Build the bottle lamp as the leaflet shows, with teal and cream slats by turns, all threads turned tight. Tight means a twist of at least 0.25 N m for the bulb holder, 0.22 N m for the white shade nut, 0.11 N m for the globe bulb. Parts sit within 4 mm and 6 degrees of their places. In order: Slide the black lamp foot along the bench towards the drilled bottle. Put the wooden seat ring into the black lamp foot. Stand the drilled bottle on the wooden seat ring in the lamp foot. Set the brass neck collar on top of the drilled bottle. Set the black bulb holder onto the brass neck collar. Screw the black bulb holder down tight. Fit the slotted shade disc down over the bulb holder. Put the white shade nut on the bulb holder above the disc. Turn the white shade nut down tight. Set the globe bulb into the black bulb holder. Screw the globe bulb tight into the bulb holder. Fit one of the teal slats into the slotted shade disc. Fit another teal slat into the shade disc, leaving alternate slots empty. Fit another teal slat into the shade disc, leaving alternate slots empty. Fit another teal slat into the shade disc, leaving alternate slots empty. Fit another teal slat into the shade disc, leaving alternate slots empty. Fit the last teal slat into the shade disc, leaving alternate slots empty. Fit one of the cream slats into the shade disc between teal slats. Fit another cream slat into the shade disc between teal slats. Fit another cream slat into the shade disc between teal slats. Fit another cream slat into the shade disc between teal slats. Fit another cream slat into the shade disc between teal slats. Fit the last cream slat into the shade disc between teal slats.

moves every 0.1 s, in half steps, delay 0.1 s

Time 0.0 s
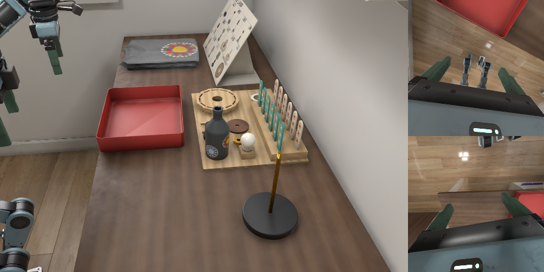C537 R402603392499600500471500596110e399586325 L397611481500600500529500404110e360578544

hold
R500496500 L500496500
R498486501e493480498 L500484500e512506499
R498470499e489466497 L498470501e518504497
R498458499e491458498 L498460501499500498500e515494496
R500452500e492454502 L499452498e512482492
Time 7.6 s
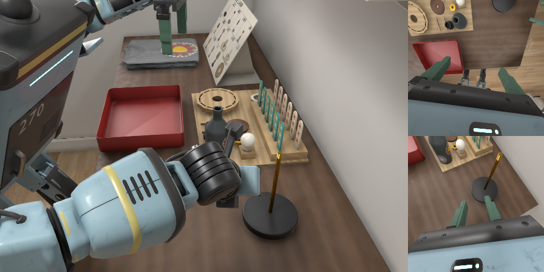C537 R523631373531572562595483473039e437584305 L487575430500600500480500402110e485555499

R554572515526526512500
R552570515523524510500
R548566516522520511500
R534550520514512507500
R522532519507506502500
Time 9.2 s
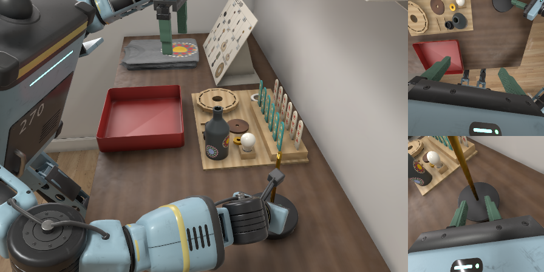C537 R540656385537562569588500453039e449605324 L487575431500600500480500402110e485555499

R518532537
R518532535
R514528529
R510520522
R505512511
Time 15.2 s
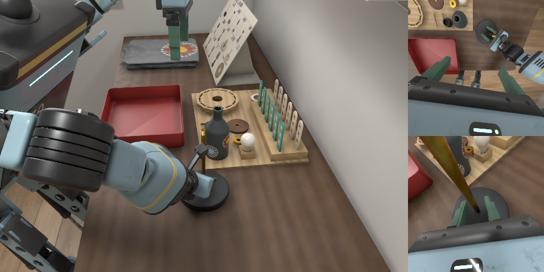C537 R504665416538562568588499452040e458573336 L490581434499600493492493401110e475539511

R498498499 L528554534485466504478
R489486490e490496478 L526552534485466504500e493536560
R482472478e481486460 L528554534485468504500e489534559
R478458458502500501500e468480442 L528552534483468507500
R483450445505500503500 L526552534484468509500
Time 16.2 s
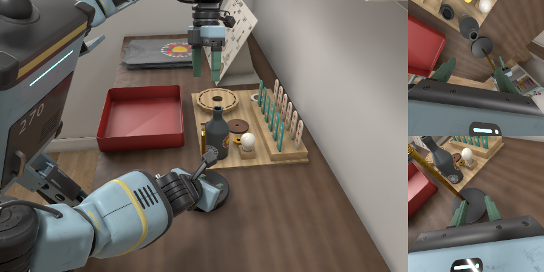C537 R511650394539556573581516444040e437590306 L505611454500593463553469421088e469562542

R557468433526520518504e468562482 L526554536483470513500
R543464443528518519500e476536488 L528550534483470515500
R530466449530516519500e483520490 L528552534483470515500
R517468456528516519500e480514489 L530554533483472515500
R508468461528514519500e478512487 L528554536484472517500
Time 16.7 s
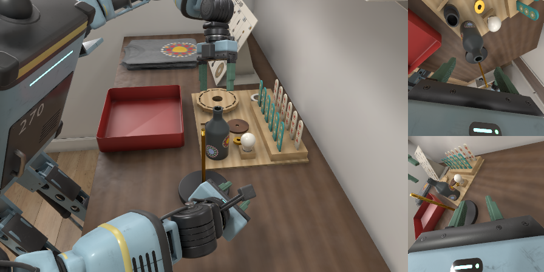C537 R520642380542545579568543440044e431599302 L512625462500587450575467442088e465571550

R501466465529514521500e477506485 L528550536484472517500
R495468466529514521500 L528552534484472517500
R489464468529512521500 L528552534484474519500
R486466471529510521500 L528552536484474519500
R479466475529510523500 L528552536485474521500
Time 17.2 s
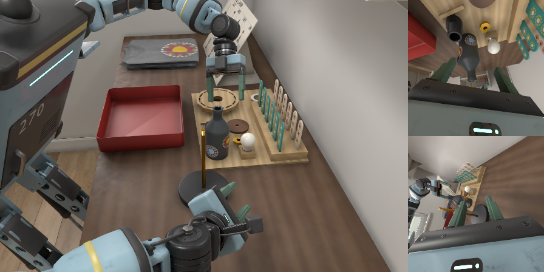C537 R519631370544530584548572449044e423601297 L520640473501577436592475471088e461582555

R473466478529510523500 L528552536483474521500
R465466478529508523500 L528550534483476521500
R460468482529508523500 L528552534483476521500
R451466486529508521500 L528552534483478523500e511526489
R438466494529506523500 L528552534485478521500e513530486
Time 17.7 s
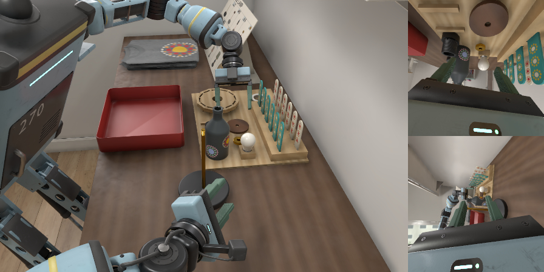C537 R509622365547517587526591468044e412600291 L527654483501566425600493495088e461590554

R422466502529504523500 L521546523490484515500e509536487
R409466510529502521500 L509540512494492508500e504534491
R402468514529502521500 L503524503e501522496
R406468513526502520500 L501508502
R426476512521500515500
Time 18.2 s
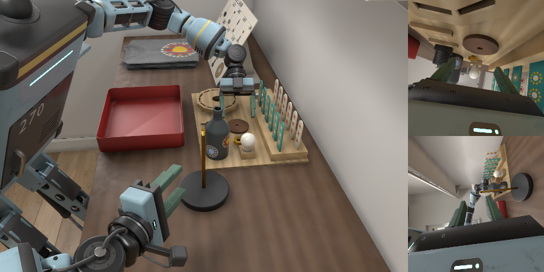C537 R488614366548505588507599491044e395597286 L530663486502562422600500503088e463596551

R450484507515500510500
R474494505
hold
R500500500
hold
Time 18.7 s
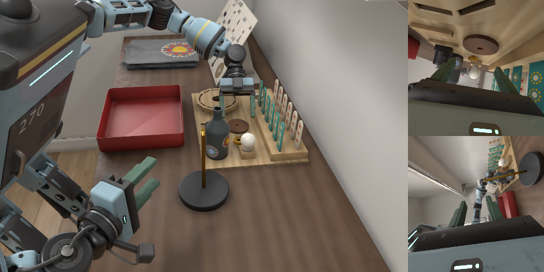C537 R478611368548500588501600500044e385595284 L530663486502562422600500503088e463596552

R500500500
L500508500
L500518500
L500528500e500524494
L502536501e500532492
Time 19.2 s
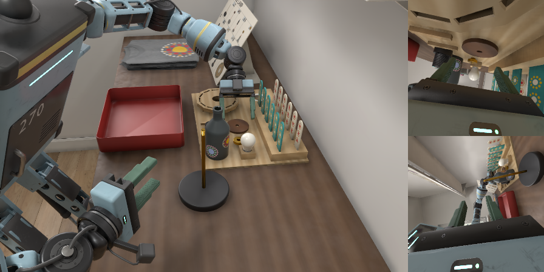C537 R478611368548500588501600500044e385595284 L530666486502562422600500503088e463599551

R500500500501500502500 L501536502e500530492
L500528500e500522494
L500514500
L500506500
hold
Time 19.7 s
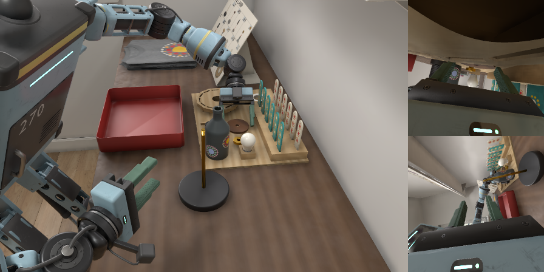C537 R478611368548500588500600500044e385595284 L530672486502562422600500503088e463604549

L500500500501500502479
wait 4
L500500500500500500492
hold
hold
L500484500501500498500
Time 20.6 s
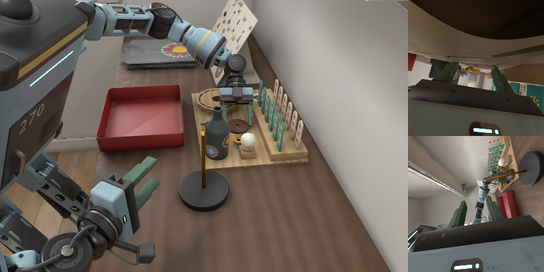C537 R478611368548500588500600500044e385595284 L530672486502562422600501503074e463603549

L497466497502502493500
L494452491504510484500
L490448486506516476500
L489446482507520471500
L488448480508520469500
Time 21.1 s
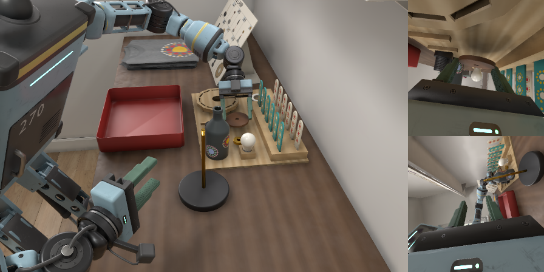C537 R478611368548500588500600500044e385595284 L529663485504565424599489496074e460599553

L489450482508520469500
L489452482508520469500
L489452482508520469500
L488450480508520469500
L488450480509520471500
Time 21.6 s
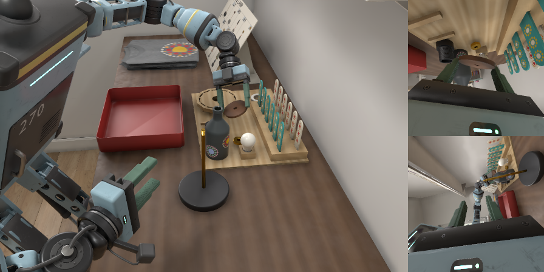C537 R478611368548500588500600500044e385595284 L526648479510569428588460474074e456592558

L488452480509520471500
L489454482508522469500e495476505
L489458482510522468500e493482506
L488460480511522470500e497486503
L488466480511522472500
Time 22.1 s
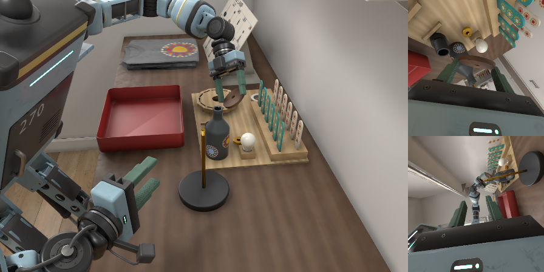C537 R478611368548500588500600500044e385595284 L523636474517572432566441454074e454588559

L489466482511522472500
L489470482511522472500
L488472480513522472500
L488474480514522474500
L488476480514522474500
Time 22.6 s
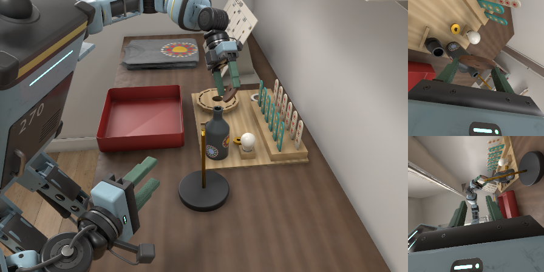C537 R478611368548500588500600500044e385595284 L520628469522574436541434437074e454586559

L489480482514522474500
L489482482514524474500
L489482482516524473500
L488484480516522473500
L488486480516522475500
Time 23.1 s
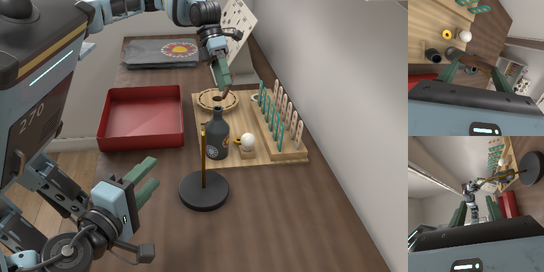C537 R478611368548500588500600500044e385595284 L517622464528576442506438422074e457584558

L489488482516522475500
L489488482516522475500
L489490482516524475500
L489490482518524474500
L490490480518524474500e515488488
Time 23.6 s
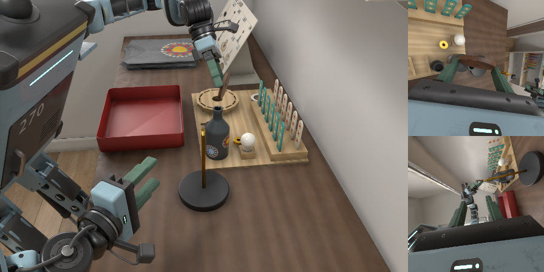C537 R478611368548500588500600500044e385595284 L514619459534578447475453415074e460582555

L488490480518522476500e515488488
L489492482517522479500e513488488
L489490482517524477500
R500502500 L489492482519524478500
L488494480521524478500
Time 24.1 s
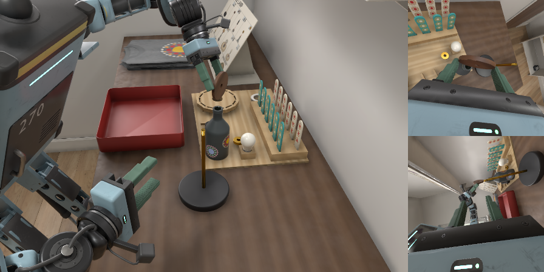C537 R478611368548500588500600500044e385595284 L511616454540578452449476418074e464579552

L488492480519524478500
L489492482519524478500
L489492482521524480500
L488492480521524480500
L488492480521524480500
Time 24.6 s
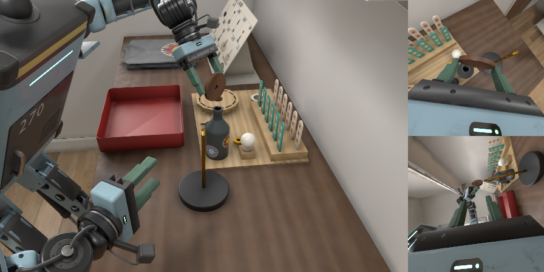C537 R478611368548500588500600500044e385595284 L509614449545578457431501428074e468577547

L490494484520522482500
L494496491514514490500
L499498496
hold
L500500500
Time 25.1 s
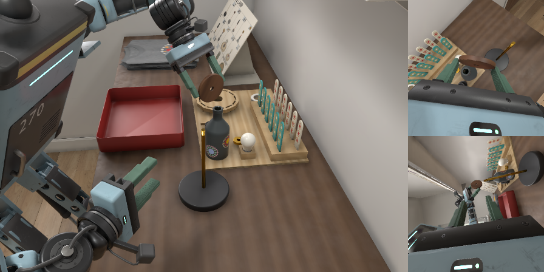C537 R478611368548500588500600500044e385595284 L507613445548579461422519441074e471575543

L498500499501502498500
L496496493508510492500
L492494486517518485500e515482479
L488494480524522481500e519474470
L488494480526524483500
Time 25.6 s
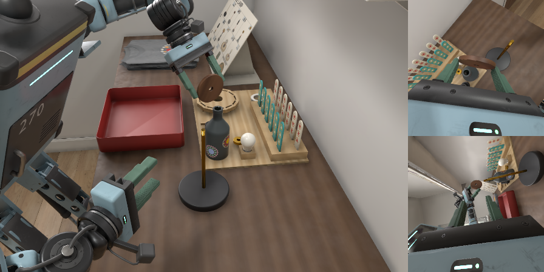C537 R478611368548500588500600500044e385595284 L506612444550578463419527448074e473573541

L489492482524524483500
L490494484524522483500
L489494482524522483500
L489494482525524485500
L489492482527524484500
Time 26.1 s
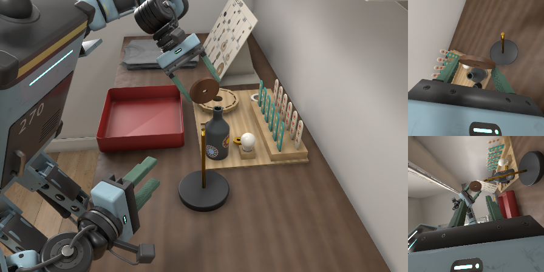C537 R478611368548500588500600500044e385595284 L502610438556577470417552478074e478566531

L489492482526522483500
L488494480525522485500
L488494480525524485500e507468463
L489492482527524484500e507470463
L487492483527522486500e508476461
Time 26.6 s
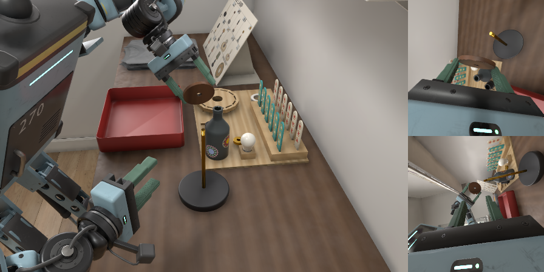C537 R478611368548500588500600500044e385595284 L500608433561575476425565511074e481559520

L489492482528522488500e506474459
L489494482528522488500e504474462
L488494480527522486500e504474460
L488494480528522488500e501472458
L489492482528522488500
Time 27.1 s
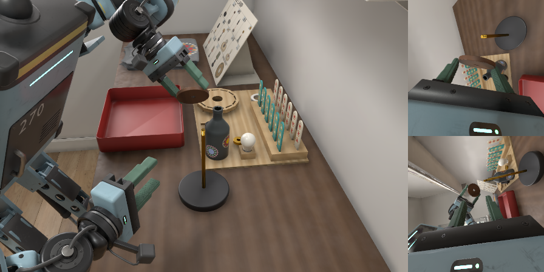C537 R478611368548500588500600500044e385595284 L497607429565573482436566540074e482554511

L489492482528522490500
L489492482530522490500
L489492482530522490500
L488492480530520490500
L489492482529520492500
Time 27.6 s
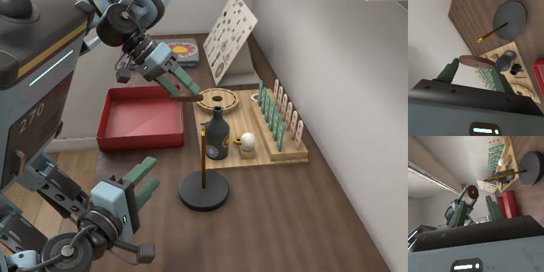C537 R478611368548500588500600500044e385595284 L493604423570571489456555571074e481545498

L489492482529520492500
L489492482531520492500
L487494483531520494500e484474457
L489494482531520494500
L489496482531520492500
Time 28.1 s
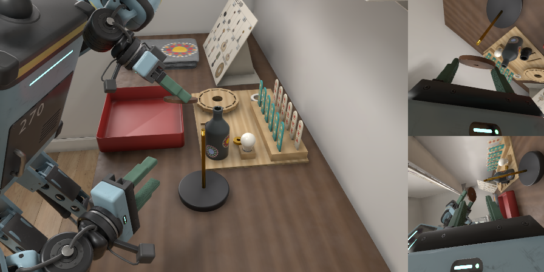C537 R478611368548500588500600500044e385595284 L490602418573568496474534591074e478539487

L488500480531520492500
L489512482531520492500
L489526482529520494500
L492546486526516495500
L495560489517512495500
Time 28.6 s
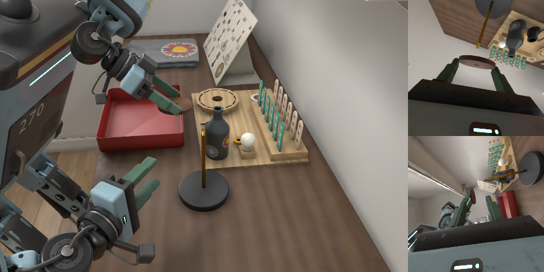C537 R478611368548500588500600500044e385595284 L487606413577564501493507600074e476539474

L497556495510506497500
L498542499
L500522500
L500508500
hold
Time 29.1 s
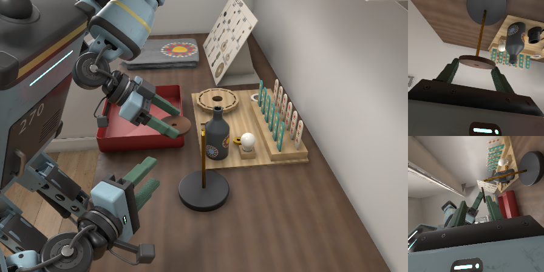C537 R478611368548500588500600500044e385595284 L487617412578562502497500600074e477544469

hold
hold
L511500501
L523500502
L540500502499502498500e503496520
L551498503
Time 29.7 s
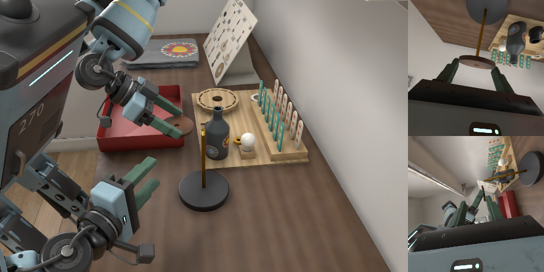C537 R478611368548500588500600500044e385595284 L489617413578562502497500600074e478544470

L555498504
L553500504498500499500
L540500504
L527500501
L512502499
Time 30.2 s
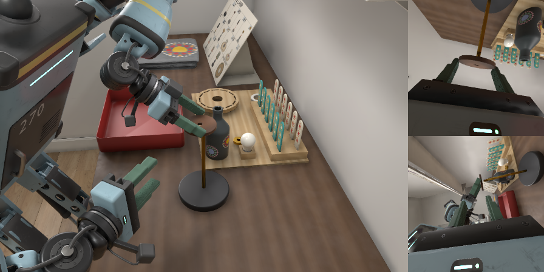C537 R478611368548500588500600500044e385595284 L502617414579561501498501600074e480545477

L504506501
L500510500
L500512500
L500512500
L498516501
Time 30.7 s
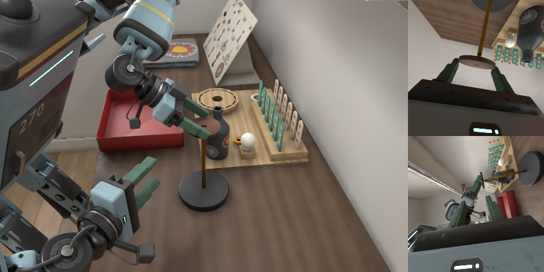C537 R478611368548500588500600500044e385595284 L504619414579561501498501600074e481546477

L498528501
L498544501
L504562499
L502562499e511536478
L502564499e510540477
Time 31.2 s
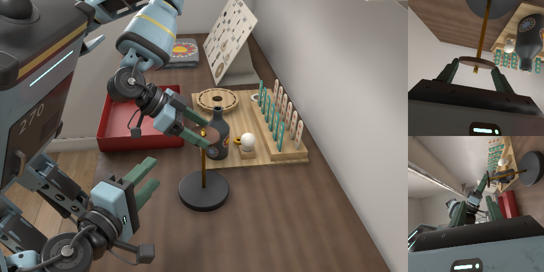C537 R478611368548500588500600500044e385595284 L504627414579561501498501600074e482551474

L501568498e511542478
L501570498e508546475
L502568499
L502568499
L501568498
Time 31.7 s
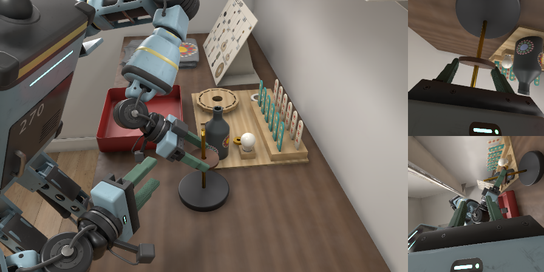C537 R478611368548500588500600500044e385595284 L504647414579561501498501600074e485566467

L503570497
L503568497
L503556497e505552497
L503544497e506554509
L503532497e506546513
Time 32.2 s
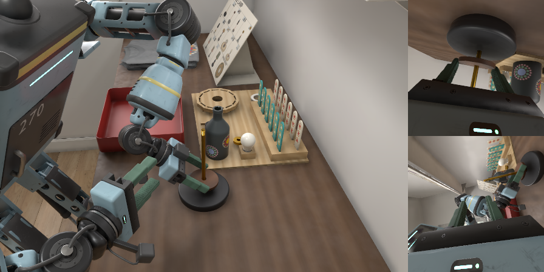C537 R478611368548500588500600500044e385595284 L504664414579561501498501600074e487581464

L503524497e502536508
L503514497
hold
hold
L502500499500500500500
hold
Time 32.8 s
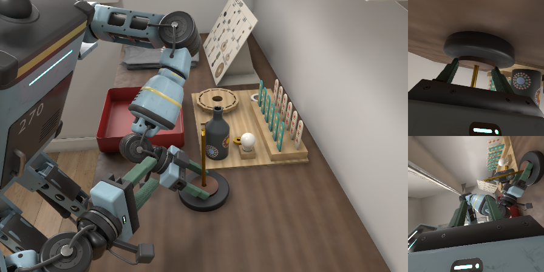C537 R478611368548500588500600500044e385595284 L504668414580560501498500600074e487585465

hold
hold
L500500500
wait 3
L500500500500500500520
hold
hold
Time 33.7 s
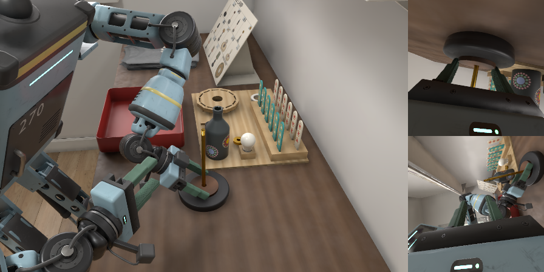C537 R478611368548500588500600500044e385595284 L504668414580560501498500600078e487585465

hold
hold
L494494500498500501500
L483482498
L467464499499500502500
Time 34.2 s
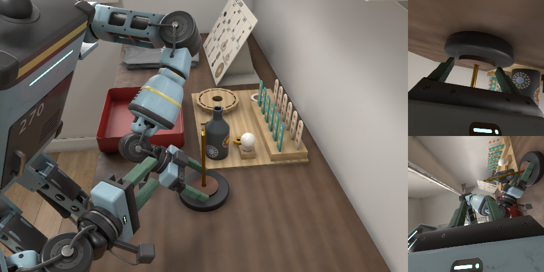C537 R478611368548500588500600500044e385595284 L502666414580560501498501600094e487584465

L450444499
L442432501
L443428503
L462436512500500508500
L486446525501500518460
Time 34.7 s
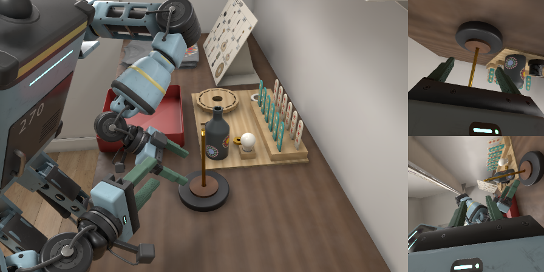C537 R478611368548500588500600500044e385595284 L489651414579562500498502600094e486577465

L513456540501500527500e512448582
L531460552500500531500
L536460557499500535500
L536458557500500537500
L538458556500500537500
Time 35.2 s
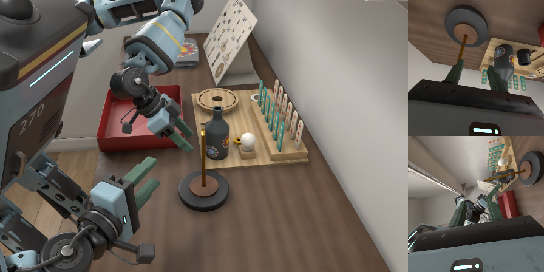C537 R478611368548500588500600500044e385595284 L494639426559581500498501600054e488564488

L538458556500498537500
L536458559500498537500
L536456557500500537500
L535458555500500537500
L536456557502500537500e481496551
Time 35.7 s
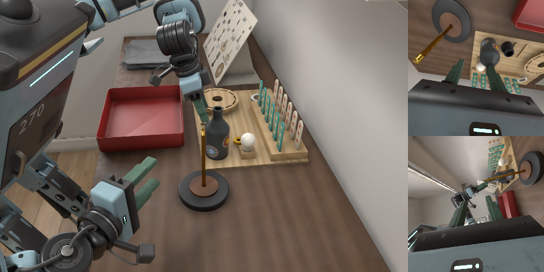C537 R478611368548500588500600500044e385595284 L505626443524597500497501600054e482561519

L532464551501500533500e486498533
L528476542500500529500e492504523
L519504532499500521500
L513530519501500512500
L505546511502500506500
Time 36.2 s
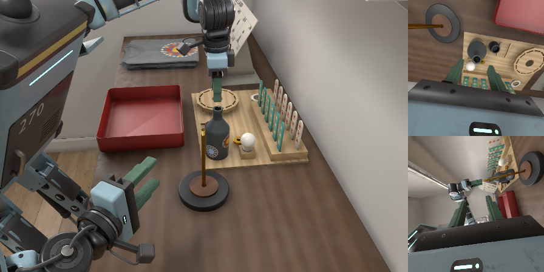C537 R478611368548500588500600500044e385595284 L511624454501600499497501600054e481563525

L502542501
L500528500
hold
L500502500
hold
